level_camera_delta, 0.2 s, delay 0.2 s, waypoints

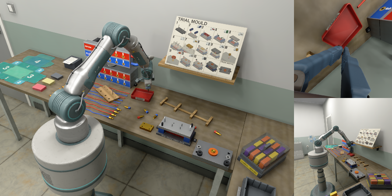R 26 945 1404, 5 88 47, -13 -46 88, 4. Camera 1059, 1 60 80, 100 -2 0

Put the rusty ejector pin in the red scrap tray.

R487520529505517509496
